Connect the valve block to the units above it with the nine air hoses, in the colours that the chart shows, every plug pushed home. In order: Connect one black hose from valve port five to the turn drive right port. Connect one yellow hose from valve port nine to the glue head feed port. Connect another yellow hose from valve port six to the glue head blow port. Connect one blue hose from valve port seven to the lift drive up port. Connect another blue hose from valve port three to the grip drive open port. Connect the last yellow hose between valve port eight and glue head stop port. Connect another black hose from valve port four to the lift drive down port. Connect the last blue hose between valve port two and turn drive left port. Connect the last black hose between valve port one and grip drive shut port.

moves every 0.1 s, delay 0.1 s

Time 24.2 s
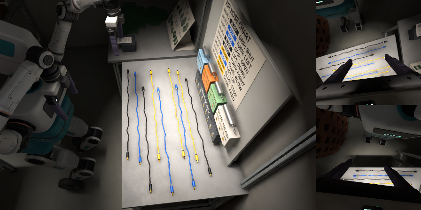C555 R404676372500600500503500600128e371631309 L448665459500600500503500600128e386633483

hold
B504500501
B514500505
B528500510
B541501514
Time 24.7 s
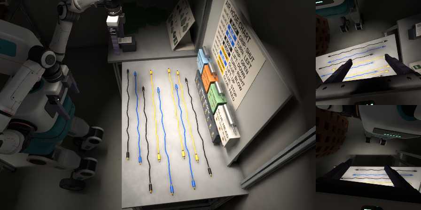C555 R406675372500600500503500600128e374631309 L449665460500600500503500600128e388633484

B551501517
B557501519
B560501521
B560501521
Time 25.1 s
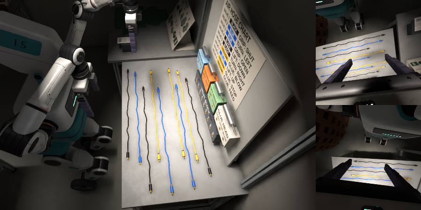C555 R433675376500600500497500600128e399631311 L471665466500600500497500600128e405633486

B557501520
B550501517
B540501514
B528500510
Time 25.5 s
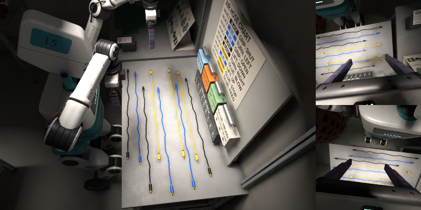C555 R458676382500600500491500600128e430631315 L491665474500600500491500600128e425633490

B515500506
hold
hold
hold
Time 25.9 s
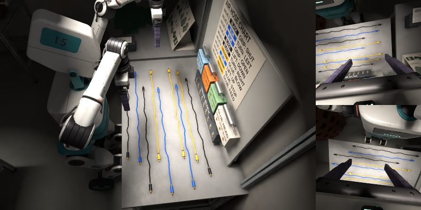C555 R464676384500600500490500599128e440631317 L496665476500600500490500599128e431633492

hold
hold
hold
hold
hold
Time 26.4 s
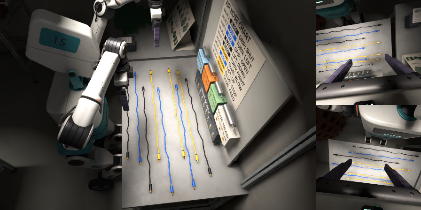C555 R464675384500600500490500599128e439631316 L495665476500600500490500599128e431633492

L501501500500501500500
L503502500500503499500
L505504499500505498500
L506506499499507498500
L508507499499509497500
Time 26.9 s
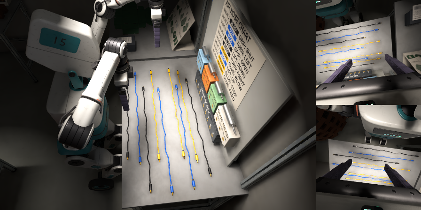C555 R464675384500600500490500599128e439631316 L497666476502600500494500600128e431634492

L510509498499511496500
L512510497500514495500e499502506
L514511497500516494500e498502506
L514511496499517494500e498503508
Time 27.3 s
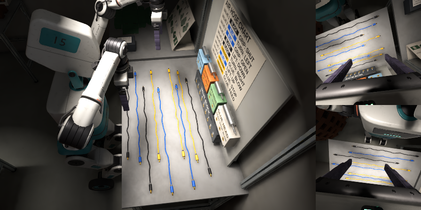C555 R464675384500600500490500599128e439631316 L501670475507600498511501599128e431635495

L515512495499519493500e499505510
L517512493500522491500e499506511
L518513491501524490500e499507513
L518513489501525489500e498507513
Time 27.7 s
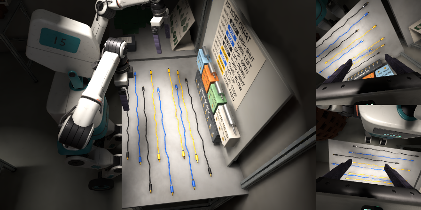C555 R464676384500600500490500599128e439631316 L508675473517598494540498592128e431637499

L518512487501527488500e498508514
L518511484502529486500e497509515
L518510483503530484500e496509516
L516508480503531483500e496510516
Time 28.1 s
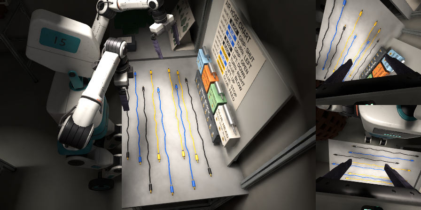C555 R464675384500600500490500599128e439631316 L516681467531594487572486568128e430640505

L514505477504532481500e496511516
L513502474505533479500e496513517
L513498471506534475500e496515519
L515492469506534469500
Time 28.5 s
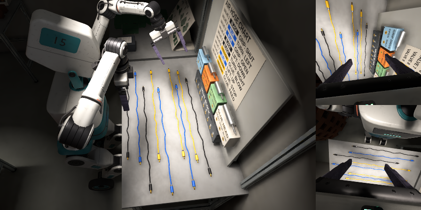C555 R464676384500600500490500599128e439631316 L522683459545586476588463531128e428645512

L517481472504529464500
L520467481499519462500e496532527
L519455492494510463500e497537527
L516447502492505465500e495534523
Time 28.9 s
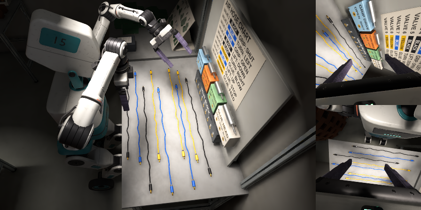C555 R464675384500600500490500599128e439631316 L530675446570556455557419488128e427656522

L510442508492502467500e493528518
L505440509493501468500e493521513
L500442506495501470500e495512508
L495446500497503472500e497504503
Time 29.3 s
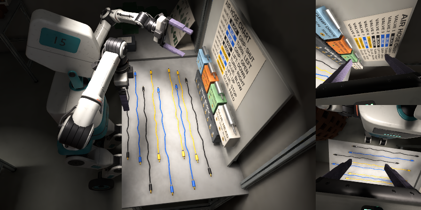C555 R464676384500600500490500599128e439631316 L535654448584516448515401494128e424668530

L490452493500506474500e498498500
L485460486503508476500e500496498
L479470479506510479500
L474482475510512481500e499495498
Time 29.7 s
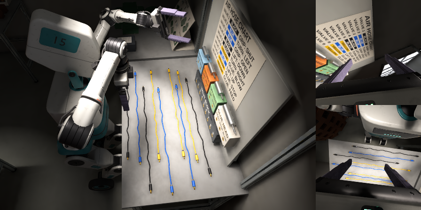C555 R464676384500600500490500599128e439631316 L531629445578477441469405496128e423668530

L471494473513514483500e498494498
L471508472516515487500e499494498
L472522472519515490500e499494498
L474534476522514493500e499494497
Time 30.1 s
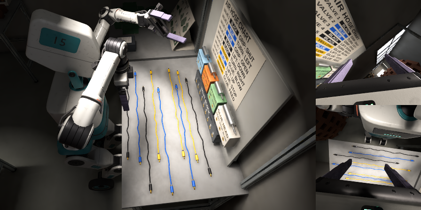C555 R464675384500600500490500599128e439631316 L520625435560472425448416489128e423665529

L478544482524512497500e499494497
L482552490526510499500e499493497
L485559497529509500500e499493497
L488565503532508499500e501492495
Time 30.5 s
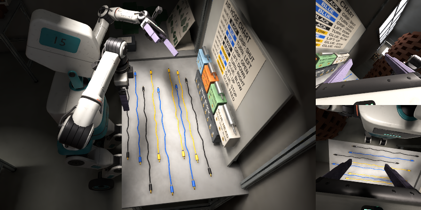C555 R464675384500600500490500599128e439631316 L509645425540502408437428471128e422663529

L491569508535508495500e503492494
L490569512537511490500e505491493
L490569517539514487500e507490491
L490566522541519484500e509490490
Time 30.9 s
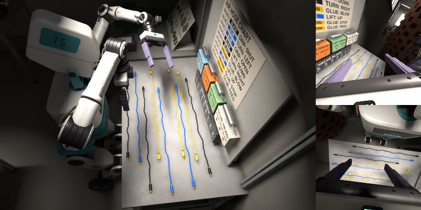C555 R464675384500600500490500599128e439631316 L504674428530545416427454449128e423660527

L492561527541523483500
L494553531540526484500
L496544535539527486500
L499535537537526488500
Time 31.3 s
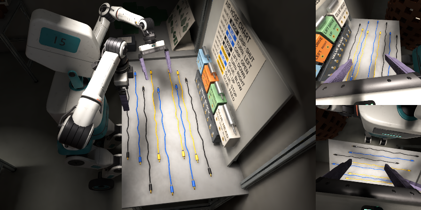C555 R464675384500600500490500599128e439631316 L500701440523582447406504465128e427656522

L502527538534524490500e510494489
L504519538532523493500e510496490
L505512536530521495500e509495489
L506506534528519496500e508494490
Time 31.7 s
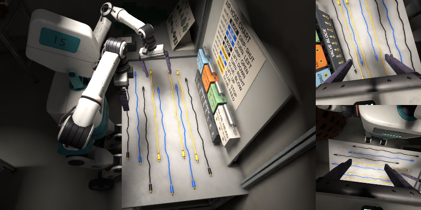C555 R464676384500600500490500599128e439631316 L500714456524596486404526511128e430653518

L507502531526517497500e507495491
L507498527524515498500e506495491
L506496524521512499500e506496492
L506494520518510499500e505497494
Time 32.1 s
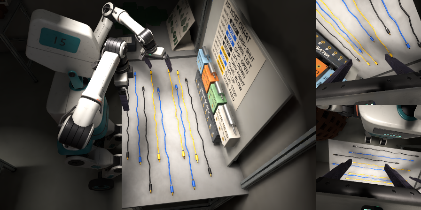C555 R464676384500600500490500599128e439631316 L503715470529594518413518546128e433651514

L505494517516509499500e504497494
L505494514514508500500e503498495
L504494511511506500500e503498496
L503495507508504500500e502498497
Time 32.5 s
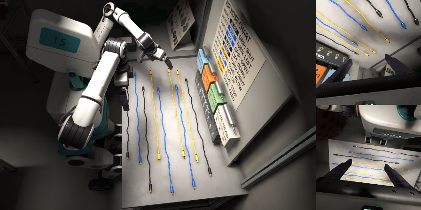C555 R464676384500600500490500599128e439631316 L505712478534587536421505561128e435650512

L502496505505502500500
L501498503503501500500
hold
hold
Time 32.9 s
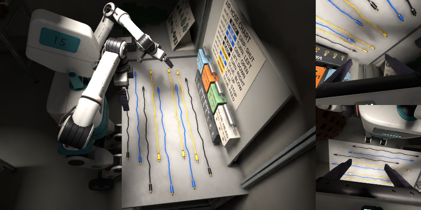C555 R464676384500600500490500599128e439631316 L506710480535584541423500564128e436650511

R506500499500501499500 L502500500
R514500498500503498491 L505500500500499499491
R525500496500506496500 L509501501501498499500
R536501494500509493483e503501501 L513501502501497499483
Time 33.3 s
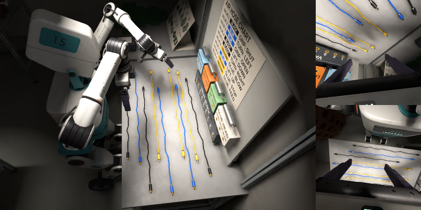C555 R467675383502600500492500600128e440631316 L507710481535584542423500564128e436650511

R545501491500511492500e503501502 L516500502501496499500
R550501489500512491480e506502504 L518500502502496498474
R552501486499512490500e507502505 L519500501502497498500
R552500484498513490483e507502506 L519500502502497498484
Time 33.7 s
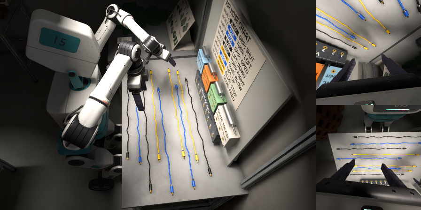C555 R485676380512599499508500600102e442632318 L514711482534582546420500560102e441650506

R551500483498513490500e508502506 L518500503502496498500
R551502481498513490471e508502506 L518501502502496498471
R550503479497513490500 L518501502502496498500
R549504477496512490471 L518502502502496498470
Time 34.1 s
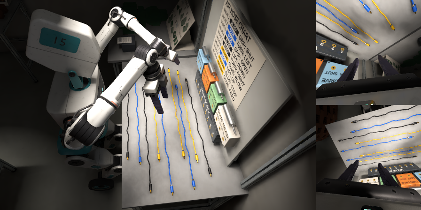C555 R508676372525597493527500596065e446633321 L522711483533580550417500555065e446650501

R547508476496512490500 L517504502502496499500
R544513475496512490497e515510501 L517506502502497499497
R541519475496512491500e516512499 L515509502502497498500
R538524476496511492500e516512499 L512512501502497498500
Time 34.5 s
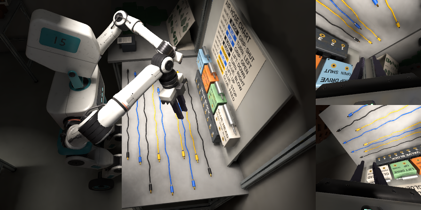C555 R528680362535592482545501590033e452636323 L530712484531578555413500550033e452653495

R534529476496510493500e518516496 L509515501502497499500
R531533476496510493500e518518495 L507516501502497499500
R527537477495510493500e518520495 L506518500502497499500
R524539478495509494500e518521495 L506519501502497499500
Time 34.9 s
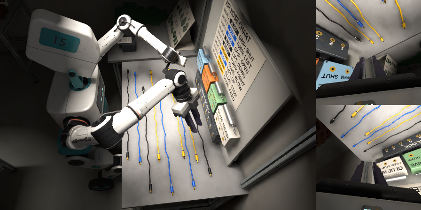C555 R544692352541586470559500581033e460643322 L534719484530575559411500545033e456656491

R521541479496508495500e518524494 L507520501501498499500
R519542479496508495500e517525494 L509520500501498499500
R517543480496508495500e516524497 L510521501502497499500
R517543480496508496500e517527498 L512522501
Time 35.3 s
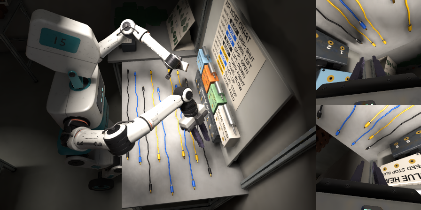C555 R552708343542581460568500573033e468653320 L537726485528574561409500542033e460661488

R517543481496507496500e517528501 L513522501501498499500
R517543482496507496500e516527505 L514521501501498499500
R517543483496507496500e516532505 L514522501501498499500e511522491
R516542485496506497500e515532507 L514523501501498499500e511525493
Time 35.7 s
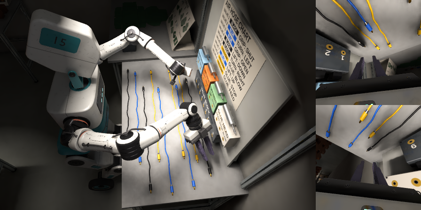C555 R561729334542575449577500563033e476665321 L543737485526572564408500538033e465668483

R512538488497504498500 L511523502e509522494
R508531491498503498500 L508520501501500499500
R504521496 L504515500
R502512499499500499500 L502510500500500500500
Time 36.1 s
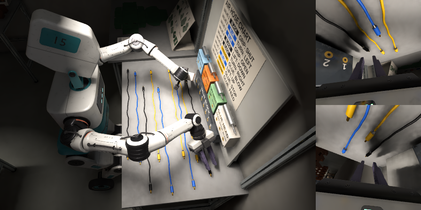C555 R567746328540571443582500557033e481677324 L548747486525571566407500536033e469677480

R501505499 L500505500
R500502500500500500500
L500500500
hold
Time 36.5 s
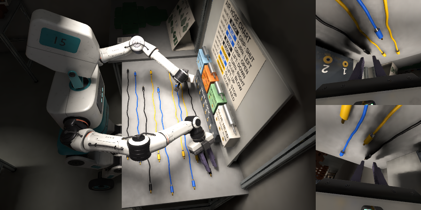C555 R567749328541571442582500557033e482679325 L548750486525571566407500536033e470679479

R499501500 L501501499
R500506500 L502506494
R500511500e502509499 L503511490
R500515501e503515498 L502515493
R500515500 L501515498
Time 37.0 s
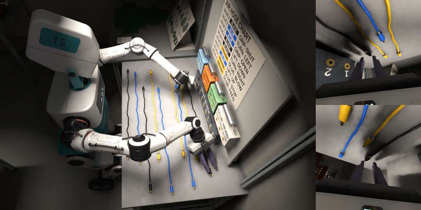C555 R567751328540571442582500557033e482681325 L549751484525571566407500536033e471681477

R500512500 L500513500
R500509500500500500500 L500508500
L500504500
R500502500
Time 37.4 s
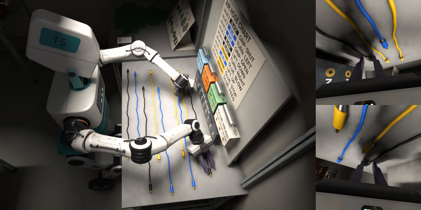C555 R567757328540571442582500557033e483685325 L549757483525571566407500536033e472684476

hold
R500502500500500500467 L500501500500500500467
L500502500
hold
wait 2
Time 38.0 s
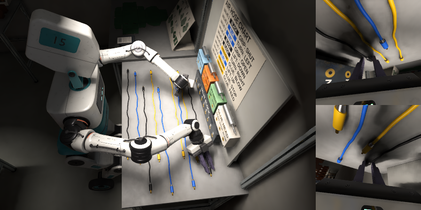C555 R567757328540570442582500557023e483685325 L549757483526571566407500536032e472684476

hold
hold
hold
R501498500 L500498501
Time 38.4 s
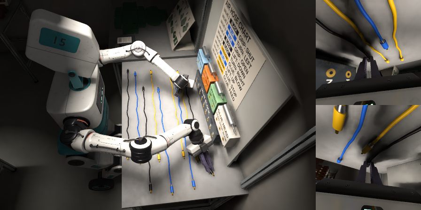C555 R567757328541570442582500557014e483685325 L549757482526571566407500536014e472684476

R500493501 L500492501
R498482503500499500500 L499481499500501499500
R496472506501498499500 L497471497500502499500
R492465511502496498500 L493462495499504498500
